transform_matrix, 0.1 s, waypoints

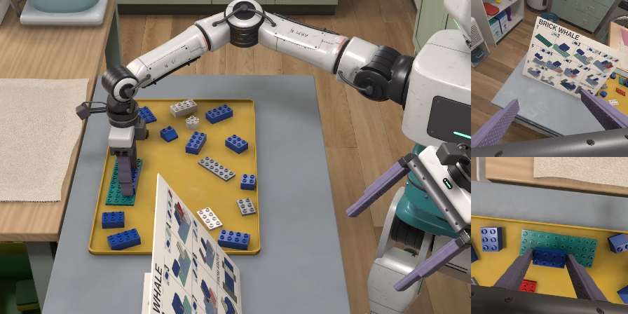R 329 -701 30, 0 0 -100, -89 -46 0, 69. L 541 -53 323, 38 -53 -76, -51 -81 30, 128. Base. Camera 1401 172 1185, -68 -38 -62, -49 87 1
right matrix: 0.461 -0.888 -0.004 0.329 -0.888 -0.461 -0.002 -0.701 0.000 0.005 -1.000 0.030; gripper: 0.069
left matrix: 0.773 -0.509 0.379 0.541 -0.274 -0.806 -0.525 -0.053 0.573 0.302 -0.762 0.323; gripper: 0.128
base: 0.000 0.000 0.000

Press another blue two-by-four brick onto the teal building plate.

right matrix: 0.468 -0.884 -0.003 0.329 -0.884 -0.468 -0.001 -0.701 -0.001 0.003 -1.000 0.042
left matrix: 0.773 -0.509 0.379 0.541 -0.273 -0.806 -0.525 -0.053 0.573 0.302 -0.762 0.323
